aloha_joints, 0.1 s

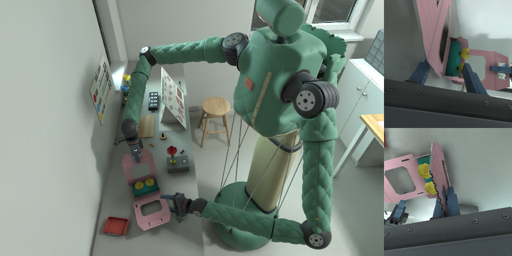R joints 66 55 -90 109 75 -65 65, 696 -238 164, 4 20 -98, -17 -96 -21, 2. L joints 17 36 -56 104 23 -13 81, 666 4 53, 60 -73 -33, -7 -46 88, 60. Torso joints 913. Base. Camera 883 675 1244, -36 -62 -69, -86 51 -1
[0.298, 0.634, -0.985, 1.815, 0.400, -0.224, 1.411, 0.54, 1.159, 0.951, -1.576, 1.895, 1.312, -1.138, 1.127, 0.01, 0.913, 0.000, 0.000, 0.000]

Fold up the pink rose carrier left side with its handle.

[0.298, 0.634, -0.985, 1.816, 0.400, -0.225, 1.411, 0.54, 1.189, 0.890, -1.602, 1.888, 1.262, -1.243, 1.194, 0.00, 0.912, 0.000, 0.000, 0.000]
